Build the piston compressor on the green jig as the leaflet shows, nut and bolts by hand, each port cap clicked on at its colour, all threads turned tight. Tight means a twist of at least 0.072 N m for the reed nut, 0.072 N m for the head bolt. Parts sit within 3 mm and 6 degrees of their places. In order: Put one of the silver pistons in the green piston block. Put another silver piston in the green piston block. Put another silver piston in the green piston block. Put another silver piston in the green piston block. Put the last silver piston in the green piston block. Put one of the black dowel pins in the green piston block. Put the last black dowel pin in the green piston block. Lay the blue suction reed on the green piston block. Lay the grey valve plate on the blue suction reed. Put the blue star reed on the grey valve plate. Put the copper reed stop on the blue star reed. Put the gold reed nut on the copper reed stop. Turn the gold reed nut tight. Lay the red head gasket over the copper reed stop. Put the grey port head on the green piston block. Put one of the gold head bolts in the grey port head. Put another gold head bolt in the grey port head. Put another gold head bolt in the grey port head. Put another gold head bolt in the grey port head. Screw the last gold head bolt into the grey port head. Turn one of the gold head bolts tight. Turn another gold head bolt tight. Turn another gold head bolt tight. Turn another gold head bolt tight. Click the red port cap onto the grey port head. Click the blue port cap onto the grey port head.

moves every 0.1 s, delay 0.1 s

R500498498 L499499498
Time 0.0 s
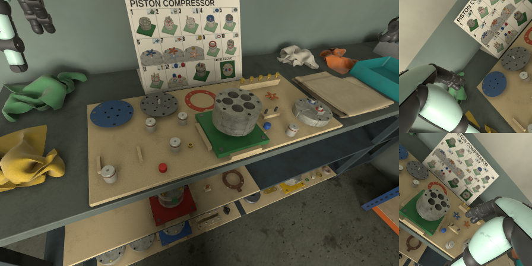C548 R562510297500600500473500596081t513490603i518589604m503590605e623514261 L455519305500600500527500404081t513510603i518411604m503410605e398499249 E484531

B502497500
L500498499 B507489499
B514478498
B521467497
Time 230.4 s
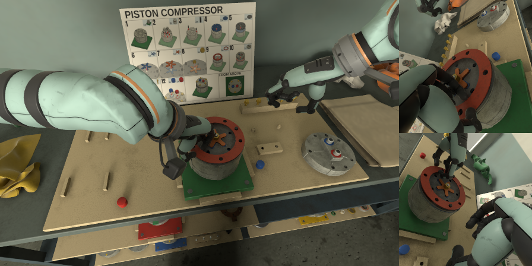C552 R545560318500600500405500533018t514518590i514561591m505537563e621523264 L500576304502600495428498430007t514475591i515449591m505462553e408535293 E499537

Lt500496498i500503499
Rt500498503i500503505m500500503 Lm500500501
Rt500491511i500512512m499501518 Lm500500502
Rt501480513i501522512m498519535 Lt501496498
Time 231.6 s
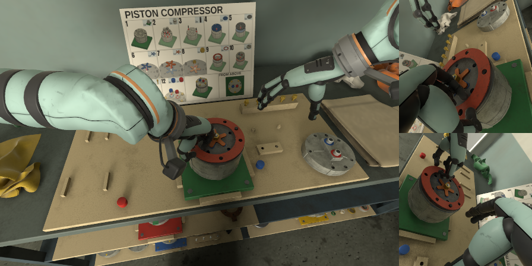C552 R545560318500600500405500533081t513489603i518589604m503590605e621523264 L500576304502600495428498430007t514475591i515449591m505462555e408535293 E499537

hold
hold
hold
hold
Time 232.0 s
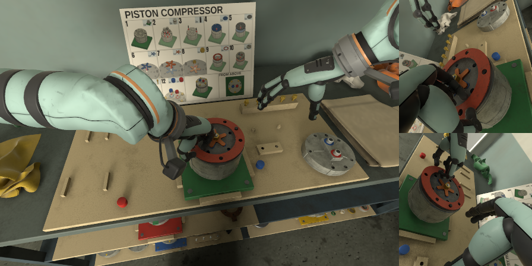C552 R545560318500600500405500533081t513489603i518589604m503590605e621523264 L500576304502600495428498430007t514475591i515449591m505462555e408535293 E499537

hold
hold
R510506500500509500500t500505501i500495501m500498500 Li501502499
R523513500500518500500t500506502i500495502m500499500 Lt500498499i500501499
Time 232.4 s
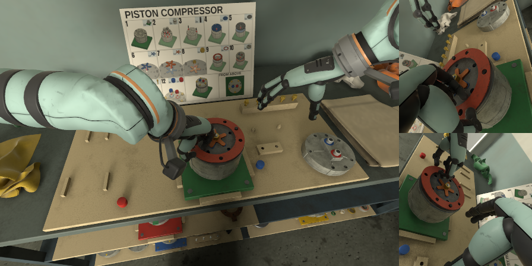C552 R545561318500600500406500534081t513489603i518589604m503590605e621523264 L500576304502600495428498430007t514475591i515449591m505462555e408535293 E499537

R531518500500523500500t500509502i500493502m500498500 Lt500501500i500499500
R536521501500527500500t500501500i500499500m500496500 Lt500502500
R538523501500529499500 Lt500503500i500498500
R538523501500530499500 Lt499505500i499494500m500501502
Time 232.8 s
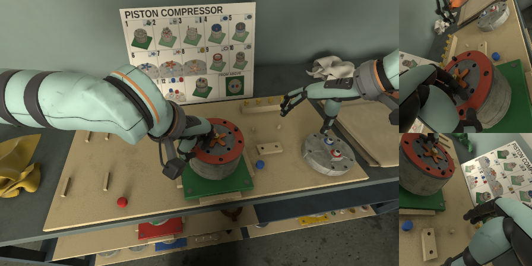C551 R560570319499600500426500567076t513496605i518583606m503586605e627523252 L500576304502600495428498430009t514476591i515448591m505462555e408535293 E499537

R538523502500530500500i500501500 Lt500503500i499494500m500501504
R538523502500529500500 L498496499m500500505
R538523501500529499500 L494488500500502500500m500500505
R537521501500528499500 L486480500501504500500
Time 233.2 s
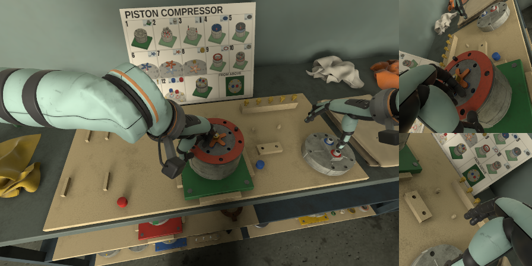C551 R577581320499600500463500593078t513494604i518585605m503585605e630522241 L499575304502600495428498431015t514480591i514442591m505463559e407534293 E499537

R530517501500524499500 L471477501502508500500m500500502
R521513500500518499500 L457478503502512500500m500500501
R511506500500510499500 L451480504502514501500
L453481504502514501500
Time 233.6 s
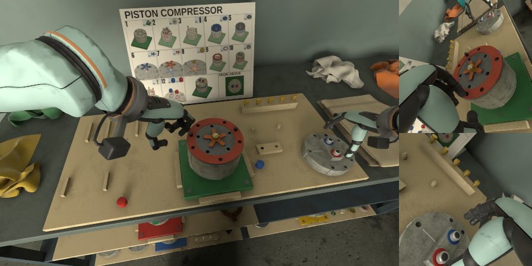C551 R589589321499600499494501600078t513494604i518585605m503585605e630522238 L485566305501600498419500442015t514480591i514442591m505463562e395531285 E499537

L462484503501511501500
L473488501501508501500
L486493501
L495497500500501500500
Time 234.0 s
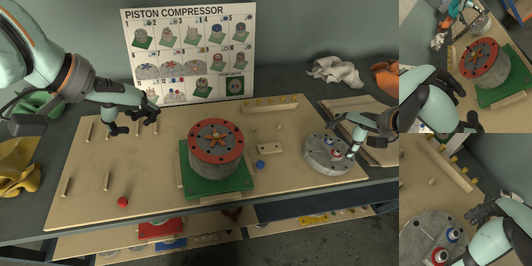C551 R590589321500600499495501600078t513494604i518585605m503585605e631522238 L471560307500600500411500454015t514480591i514442591m505463562e383530272 E499537

L499499499
hold
hold
hold
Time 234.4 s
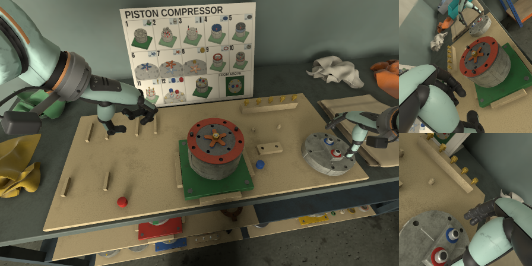C551 R590589321500600499495501600078t513494604i518585605m503585605e630522238 L470560307500600500411500455015t514480591i514442591m505463562e382530271 E499537

hold
R499498499
hold
hold
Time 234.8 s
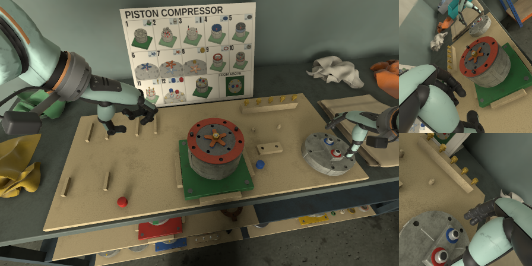C551 R590589321500600499495501600078t513494604i518585605m503585605e630522238 L470560307500600500411500455015t514480591i514442591m505463562e382530271 E499537

R499509498
R499519498
R499519498
R500515498501500500500
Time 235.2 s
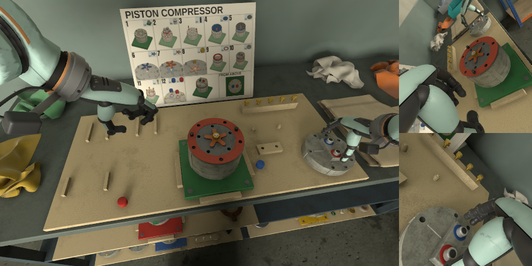C551 R590594321500600499495501600078t513494604i518585605m503585605e631523240 L470560307500600500411500455015t514480591i514442591m505463562e382530271 E499537

R500508499
hold
hold
Rt499504500i500497500m500496500
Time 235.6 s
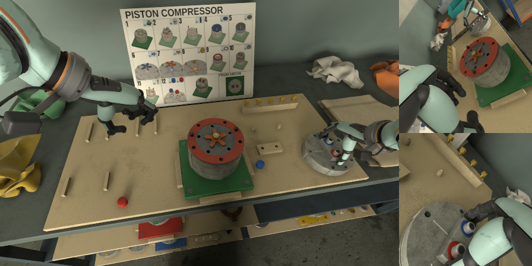C551 R590598321500600500495500600078t513494604i518585605m503585605e631525241 L470560307500600500411500455015t514480591i514442591m505463562e382530271 E499537

Rt499506500i500495500m500494500
Rt500506500
Rt500506500i500496500m500494501
Rt500501500i500496500m500494501
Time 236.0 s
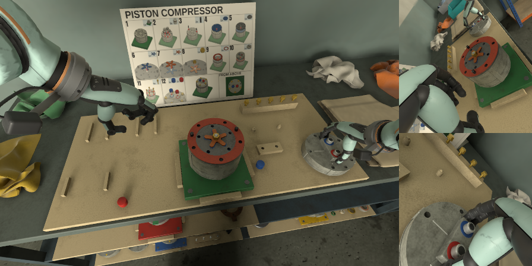C551 R590598321500600500495500600068t513499604i518580606m503581605e631525241 L470560307500600500411500455015t514480591i514442591m505463562e382530271 E499537

Ri500496500
Ri500496500m500495500
Ri500499500m500495500
Ri500501500m500495500
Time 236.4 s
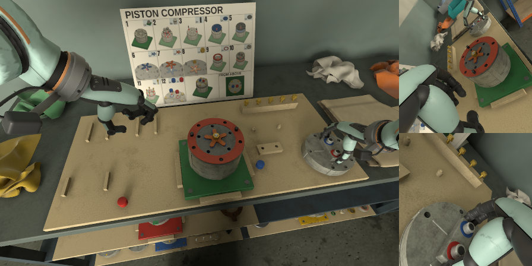C551 R590597321500600501495499600065t513499604i518576605m503577605e631525241 L470560307500600500411500455015t514480591i514442591m505463562e382530271 E499537

Rm500495500
Rt500502500m500499500
Rt500515501i500491500m500496500
Rt501528498i499483499m500491499
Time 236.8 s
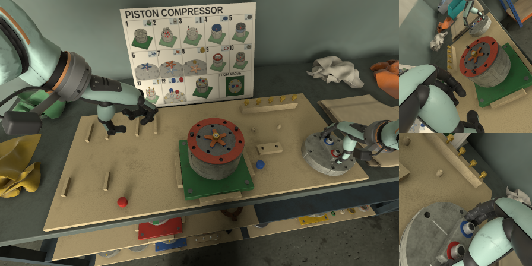C551 R590597321500600501495499600064t513500604i518577605m503576605e631525241 L470560307500600500411500455015t514480591i514442591m505463562e382530271 E499537

Rt502537495i499477498m500487499
hold
Rt502536494i500477497m500486498
hold
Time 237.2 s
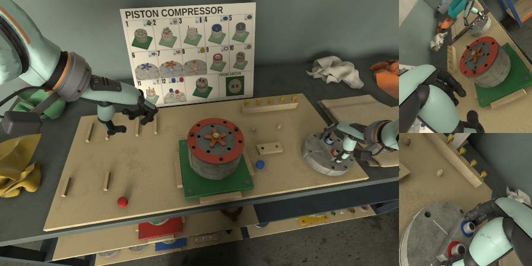C551 R590597321500600500495500600060t513502605i517575605m503575605e631525241 L470560307500600500411500455015t514480591i514442591m505463562e382530271 E499537

hold
hold
hold
hold
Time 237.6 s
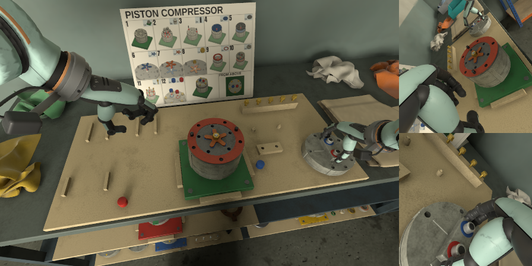C551 R590597321500600500495500600060t513502605i518574605m503575605e631525241 L470560307500600500411500455015t514480591i514442591m505463562e382530271 E499537

R498487499500498500500
R495474498500496500500
R487467498500490500500
R481463497500484500500
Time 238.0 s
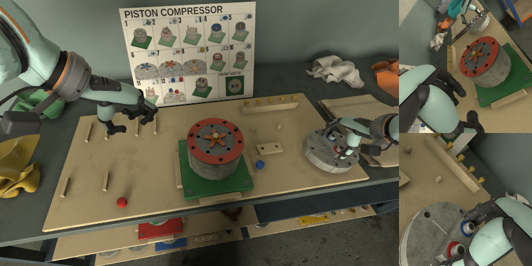C552 R588591320500600500490500600060t513502605i518575605m503575605e630523239 L470560307500600500411500455015t514480591i514442591m505463562e382529271 E499537

R478462496500482500500
R477464497501482500500
R478466497501482500500
R478466497500481500500
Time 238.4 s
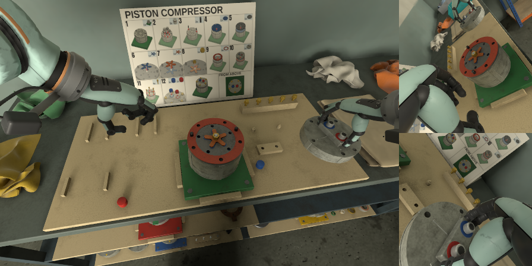C551 R579577319500600500464500593060t513502605i518574605m503575605e630520238 L470560307500600500411500455015t514480591i514442591m505463562e382529271 E499537

R478467497500481500500
R476468497500482501500
R474472497500482501500e495498518
R472476496500481500500
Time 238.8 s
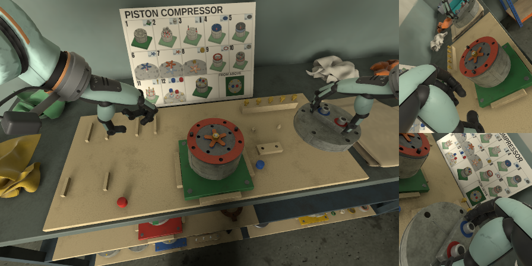C552 R568563318500600500437500577060t513502605i518574605m503575605e629519243 L470560307500600500411500455015t514480591i514442591m505463562e382529271 E499537

R470480496500482500500
R468485496500482500500
R466490495500482500500
R465494495500482501500
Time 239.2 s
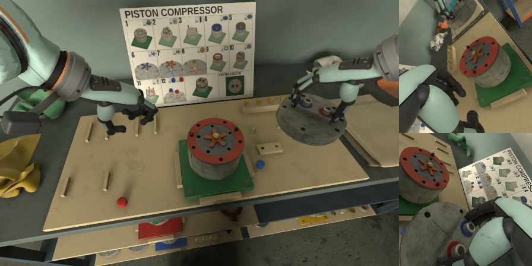C552 R556558317500600500419500559060t513502605i518574605m503575605e626519251 L470560307500600500411500455015t514480591i514442591m505463562e382529271 E499537

R463496495500482501500
R463497495500482500500
R463498495501482500500e482503531
R463498494500482501500e480504531
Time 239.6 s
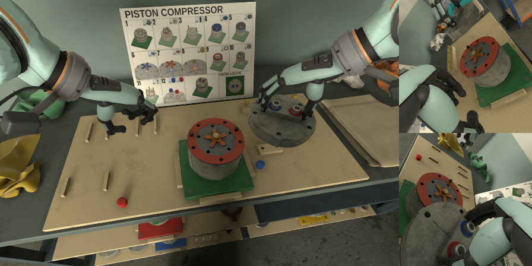C552 R538558315500600500405500531060t513502605i518574605m503575605e619521267 L470560307500600500411500455015t514480591i514442591m505463562e382529271 E499537

R463498494500482500500e477506532
R463500494500482500500e475506531
R463501495500483501500e473505529
R464500495501483501500
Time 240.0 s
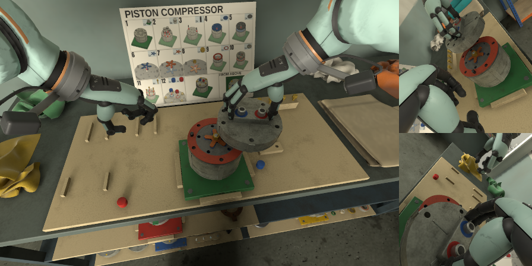C552 R523559314500600499400500507060t513502605i518574605m503575605e611523278 L470560307500600500411500455015t514480591i514442591m505463562e382529271 E499537

R468500495501484500500
R475500495500487500500
R486498496500493501500
hold
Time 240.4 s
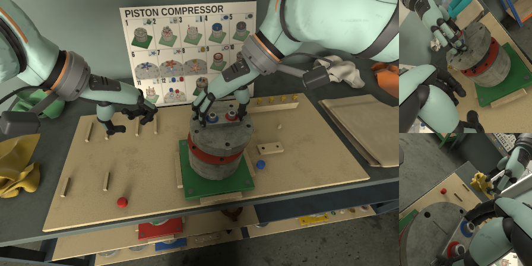C552 R511560312500600499401500485060t513502605i518574605m503575605e600525288 L471560306500600500411500455015t514480591i514442591m505463562e382529270 E499537

hold
R501497499
R500498499
R499503498500500499500
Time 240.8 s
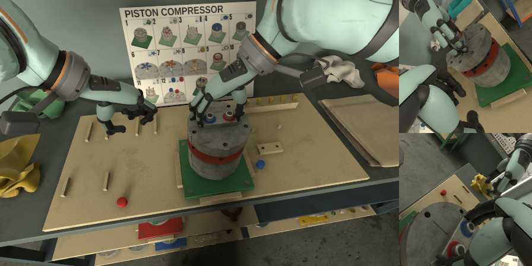C552 R510560312500600500401500485060t513502605i518574605m503575605e598526289 L470560306500600500411500455015t514480591i514442591m505463562e382529271 E499537

R499507497
R500505498
R501501499
R501500498
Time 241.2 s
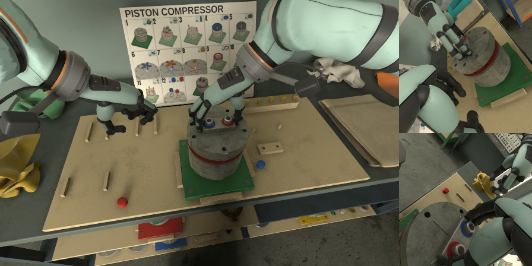C552 R510564312501600499401501485060t513502605i518574605m503575605e598527289 L471560306500600500411500455015t514480591i514442591m505463562e382529270 E499537

R500501498
R500503499
R500504499
hold
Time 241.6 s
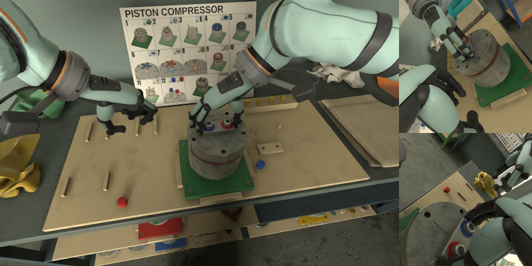C552 R510566312501600499401500485060t513502605i518574605m503575605e599529289 L471560306500600500411500455015t514480591i514442591m505463562e382529270 E499537

hold
Rt503535493i499477497m501486498
Rt503537491i499477496m501486498
R501500499t502528495i499482498m500490499 L499497499
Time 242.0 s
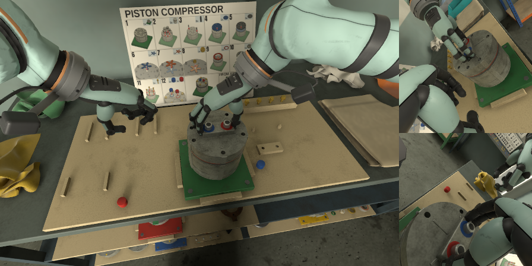C552 R510566312500600499401500485054t513505605i518572605m503573605e599529289 L471560307500600500411500455015t514480591i514442591m505463562e382529271 E499537

Rt500510500i500494500m500496500 L493492498
R500500499500501499500t500499500i500501500m500501500 L486487496
Rt500498500i500501500m500501500 L483485496
Rt500498500i500502500m500502500 L485486497
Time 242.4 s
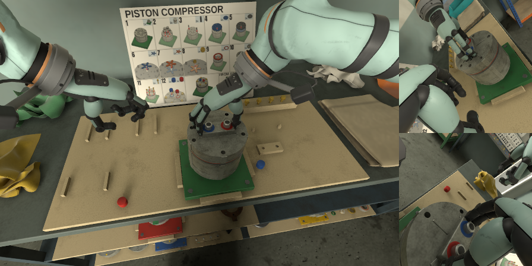C552 R510566312501600499401501485057t512503605i518573605m503573605e599529290 L466556306500600500411500455015t514480591i514442591m505463562e380528268 E499537

Rt500499500i500502500m500503500 L492491498
R501499499t500495500i500505500m500507500
Rt500491499i500509500m500512500
R501497499t500503500i500496500m500498501
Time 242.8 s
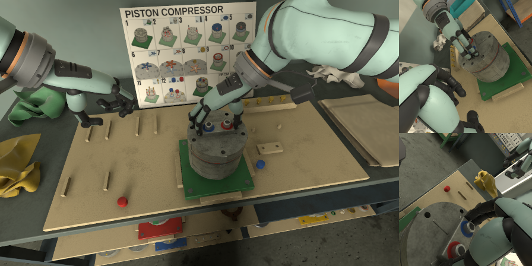C552 R510566312501600499401501486069t512498604i518579605m503579605e599529290 L463554306500600500411500455015t514480591i514442591m505463562e378526264 E499537

R501487499t500505500i500495500
R502476502t500511500i500495500m500492500
R509473514t500501500i500499500m500500499
R516475527t500509500i500494500m500497499
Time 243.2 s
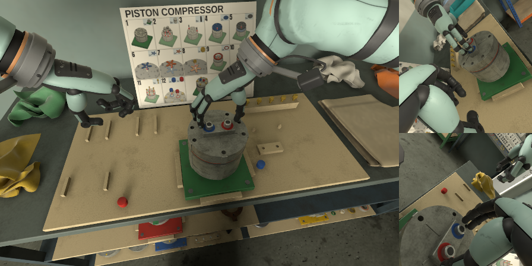C552 R511560314501600499401501486057t513504604i518575605m503574605e598526289 L463554305500600500411500455015t514480591i514442591m505463562e378526264 E499537

R521483536t500509500i500492500m500496500
R523493540t500503500i500497500
R522506538t501512499i500492500m500494500
R519516533t500497500i500502500m500499500
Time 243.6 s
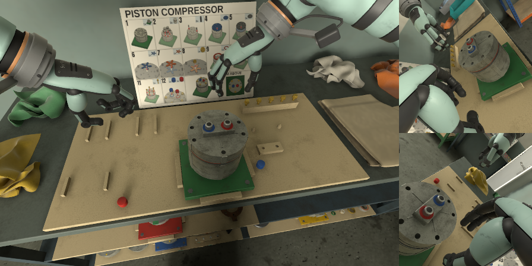C552 R520555330501600499401501485047t513510605i518569605m503571605e597525290 L463554306500600500411500455015t514480591i514442591m505463562e378526264 E499537

R515519525m500501500e494511505
R510516516e495508504
R505509507e497505502
R502503501
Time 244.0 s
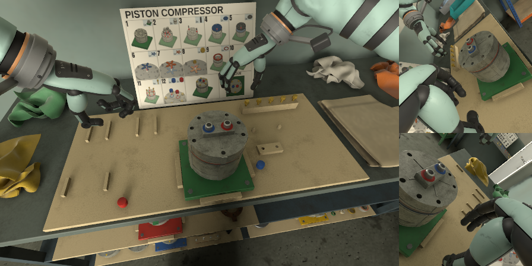C552 R526563340501600499401501485049t512509605i518570605m503570605e595530292 L463554305500600500411500455015t514480591i514442591m505463562e378526264 E499537

R501499499 L500498499
hold
hold
hold
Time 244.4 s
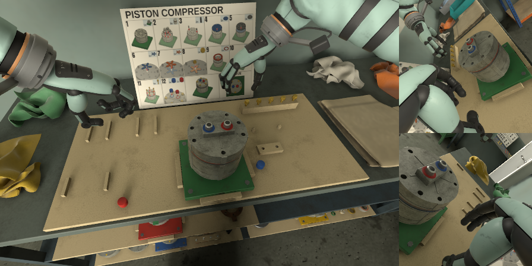C551 R526563340501600499401501485050t512508605i518571605m503571605e595530292 L463554306500600500411500455015t514480591i514442591m505463562e378526264 E499537

Ri500501500m500499500
Rt500495501i499506501m500491498
Rt500489500i497512500m501473483
Rt501485499i496514499m501469467
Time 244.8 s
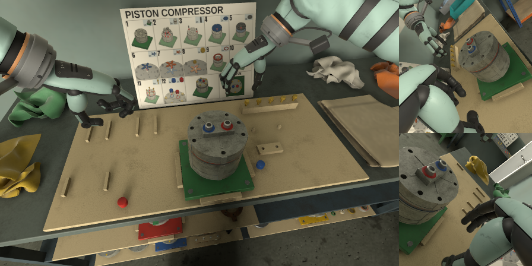C552 R526563340501600499401501485052t512503605i517577606m504559601e595530292 L463554306500600500411500455015t514480591i514442591m505463562e378526264 E499537

Rt500486498i496512498m501478463
Ri498507498
Rt500496499
Rm501499496
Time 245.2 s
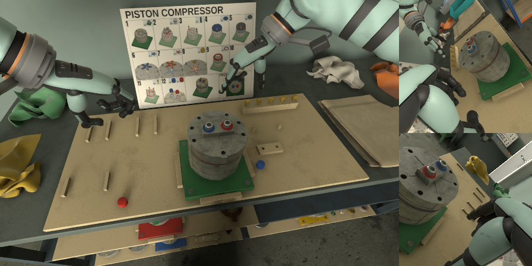C552 R526563340501600499401501485060t512490603i513588604m505537565e595530292 L463554306500600500411500455015t514480591i514442591m505463562e378526264 E499537

hold
hold
hold
hold
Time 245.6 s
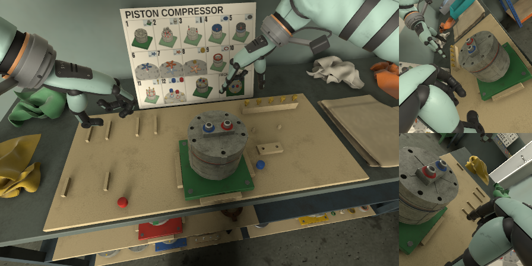C552 R526563340501600499401501485060t513490603i513587604m506536563e595530292 L463554306500600500411500455015t514480591i514442591m505463562e378526264 E499537

hold
hold
hold
R504506506500511500500t500508501i499496501
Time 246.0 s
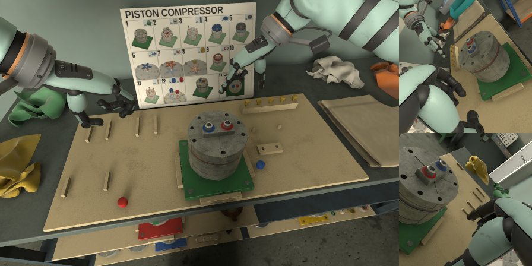C552 R526563340501600499401501485060t513490603i513588604m506536563e595530292 L463554306500600500411500455015t514480591i514442591m505463562e378526264 E499537

R508514513500524500500t500511498i499491498
R510517515501528500500t500514492i500488492
R510518516501529501500t500513487i500490489
R510517516501530501500t500510489i500491488
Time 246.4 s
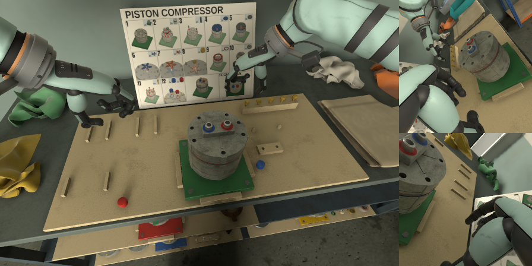C551 R529571347501600499403501525037t513505597i513573598m506536563e600532289 L463554306500600500411500455015t514480591i514442591m505463562e378526264 E499537

R510518516501531500500t500511493i500490493
R510518516501531500500t501510497i501490496
R510518516501530500500t500506499i501491499e500494499
R509518516501530500500i501495500e496494502
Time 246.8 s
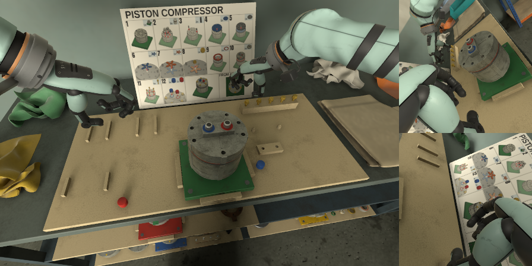C551 R534580355501600499425501566019t514517590i514562591m506536563e602531287 L463554306500600500411500455015t514480591i514442591m505463562e378526264 E499537

R509517516501530500500t500501500i501495500
R510518516501530500500
R510517515501530500500t501502500i500498500
R509516514501528500500t501504500
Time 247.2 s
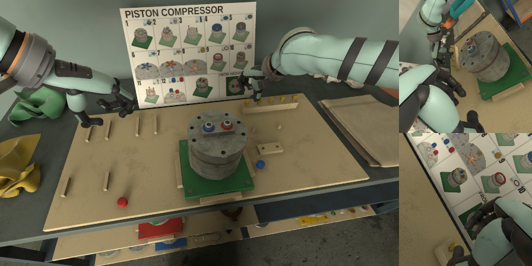C552 R538587362500600499457501590016t514518591i515557591m506536563e600530289 L463554306500600500411500455015t514480591i514442591m505463562e378526264 E499537

R507514513501524499500t500501500i500499500
R505508508501515499500t500505498i501494498m500500498
Rt500500499i500499500m500501500
Rt500505499i500497499m500500499
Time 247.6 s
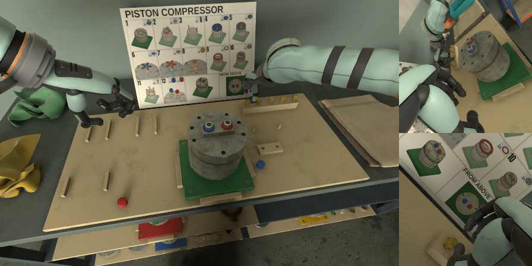C552 R540592366500600500484500599011t514522590i515554591m506536562e596531291 L463554306500600500411500455015t514480591i514442591m505463562e378526264 E499537

Rt500500501i499503501m500500501
hold
hold
R501504498500502500500
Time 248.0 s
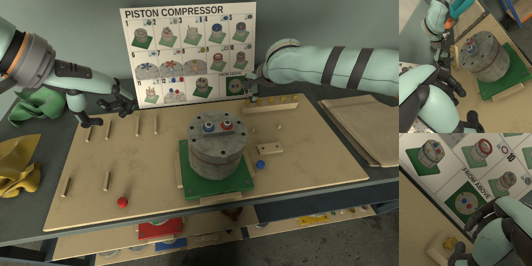C552 R540592366500600500484500599011t514523590i514556591m506536562e596531292 L463554306500600500411500455015t514480591i514442591m505463562e378526264 E499537

R502510498500503500500
R501511498
R500509499
R500505499
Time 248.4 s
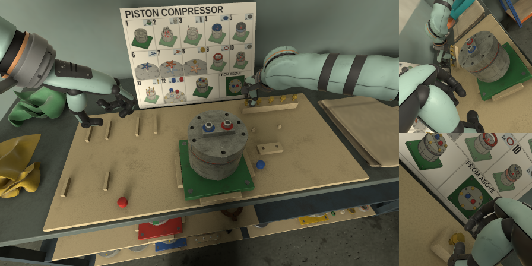C552 R541597366500600500487500599011t514522590i514556591m506536562e595533292 L463554306500600500411500455015t514480591i514442591m505463562e378526264 E499537

hold
hold
Rt500503500i500497500
Rt501505500i501495500
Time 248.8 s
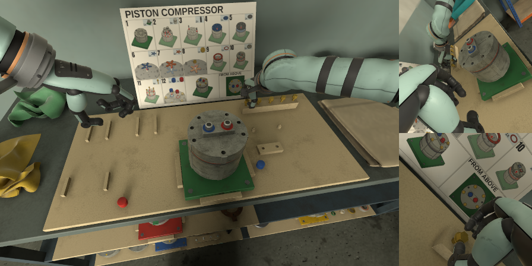C552 R541598366500600500487500599011t514522590i514556591m506536562e595533292 L463554306500600500411500455015t514480591i514442591m505463562e378526264 E499537

hold
Ri500495500
Rt500497500i500495500
Ri501495500
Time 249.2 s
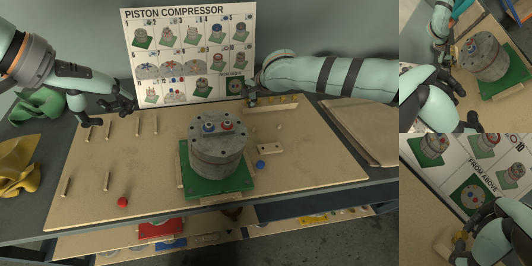C552 R541598366500600500487500599005t515525591i515550592m506536562e595533292 L463554306500600500411500455015t514480591i514442591m505463562e378526264 E499537

Rt500499500i500499500
Rt500504498i500498498m500500499
Rt501507497i501496497m500500497
Rt501508497i502494497
